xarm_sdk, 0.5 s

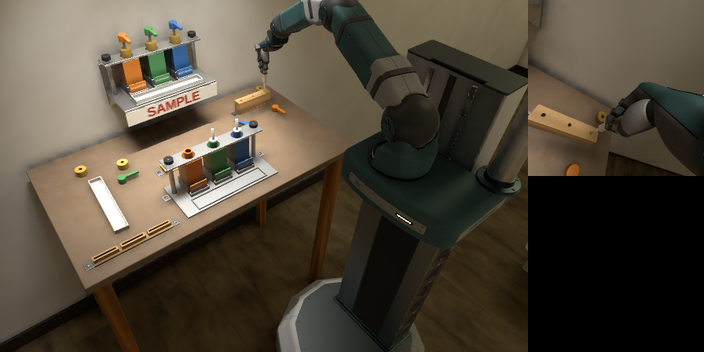R -121 -734 983, 0 0 -100, -26 -97 0, 0, tips 15 39 125, 21 51 125, 4 56 126. Base. Camera 738 371 1720, -46 -58 -67, -79 61 2
arm.set_servo_cartesian([-120.9, -733.9, 983.1, -179.9, 0.1, -14.8])
arm.set_gripper_position(0)
arm.move_thumb(15.4, 38.7, 124.7)
arm.move_index(21.0, 50.5, 125.4)
arm.move_middle(4.3, 55.6, 125.7)
base.move(0.0, 0.0, 0.0)

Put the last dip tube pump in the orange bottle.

arm.set_servo_cartesian([-117.5, -728.2, 1021.5, -179.9, 0.1, -14.8])
arm.move_thumb(15.5, 47.4, 121.5)
arm.move_index(20.7, 44.5, 123.4)
arm.move_middle(4.4, 51.1, 123.4)
base.move(-0.1, 0.0, 0.0)
